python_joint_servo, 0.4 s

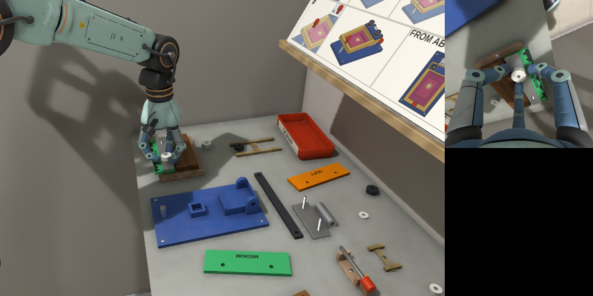R joints -19 2 103 -5 63 -88, 415 130 50, 0 0 -100, -33 95 0, 35, tips 0 -25 147, 22 13 147, -22 13 147. Torso joints 54. Base. Camera 145 -558 523, 45 72 -53, 85 -53 0
arm.servo_j([-0.339, 0.027, 1.794, -0.091, 1.098, -1.532])
arm.gripper.move(0.035)
arm.move_thumb(0.000, -0.025, 0.147)
arm.move_index(0.022, 0.013, 0.147)
arm.move_middle(-0.022, 0.013, 0.147)
torso.move(0.054)
base.move(0.000, 0.000, 0.000)

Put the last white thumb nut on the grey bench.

arm.servo_j([-0.338, 0.027, 1.793, -0.089, 1.100, -0.666])
